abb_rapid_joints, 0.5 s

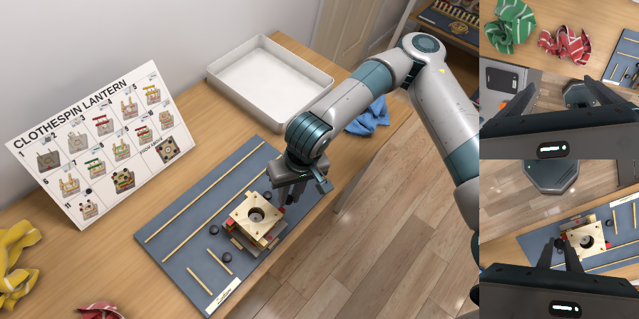R joints 97 64 -95 131 -87 89 -63, 454 -316 141, 0 0 -100, 78 63 0, 25. L joints 111 35 -98 80 -74 97 -135, 678 244 304, 0 0 -100, 0 -100 0, 128. Torso joints 728. Base. Camera 444 99 898, 18 -52 -83, -93 -37 3
T_ROB_R: MoveAbsJ [96.8,64.3,-94.9,130.5,-86.8,88.8,-62.8], vmax, fine, tool0;
T_ROB_R: g_MoveTo 25.0;
T_ROB_L: MoveAbsJ [111.2,35.0,-97.6,80.4,-73.8,97.4,-134.6], vmax, fine, tool0;
T_ROB_L: g_MoveTo 128.0;
Set_torso [727.9];
Set_base [0.0,0.0,0.0];

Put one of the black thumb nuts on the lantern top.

T_ROB_R: MoveAbsJ [96.5,60.0,-94.7,129.2,-86.7,88.9,-125.7], vmax, fine, tool0;
T_ROB_R: g_MoveTo 0.0;
T_ROB_L: MoveAbsJ [111.2,35.1,-97.6,80.5,-73.8,97.4,-134.6], vmax, fine, tool0;
